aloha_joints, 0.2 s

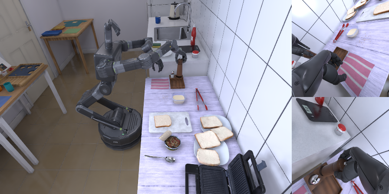R joints 108 -3 -88 50 81 -63 27, 654 113 194, 0 0 -100, 87 50 0, 38, tips 15 20 124, 21 73 125, 3 73 125, -12 66 122, -27 69 110. L joints 92 34 -75 125 58 -86 62, 445 42 144, 1 1 -100, -91 42 0, 35, tips 15 -22 124, 21 -71 126, 4 -72 125, -12 -72 122, -27 -74 109. Torso joints 189. Base. Camera 554 -1349 953, -13 77 -62, 99 11 -7
[1.610, 0.602, -1.302, 2.187, 1.021, -1.504, 1.087, 0.36, 0.015, -0.022, 0.124, 0.021, -0.071, 0.126, 0.004, -0.072, 0.125, -0.012, -0.072, 0.122, -0.027, -0.074, 0.109, 1.887, -0.056, -1.543, 0.878, 1.406, -1.100, 0.473, 0.39, 0.015, 0.020, 0.124, 0.021, 0.073, 0.125, 0.003, 0.073, 0.125, -0.012, 0.066, 0.122, -0.027, 0.069, 0.110, 0.189, 0.000, 0.000, 0.000]

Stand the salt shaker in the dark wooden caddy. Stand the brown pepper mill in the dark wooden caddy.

[1.629, 0.601, -1.318, 2.196, 1.032, -1.497, 1.101, 0.37, 0.015, -0.022, 0.124, 0.021, -0.072, 0.126, 0.004, -0.072, 0.126, -0.012, -0.072, 0.122, -0.027, -0.074, 0.109, 1.891, -0.057, -1.580, 0.887, 1.419, -1.074, 0.486, 0.24, 0.017, 0.052, 0.114, 0.020, 0.053, 0.120, 0.005, 0.060, 0.121, -0.012, 0.067, 0.122, -0.027, 0.069, 0.110, 0.188, 0.000, 0.000, 0.000]
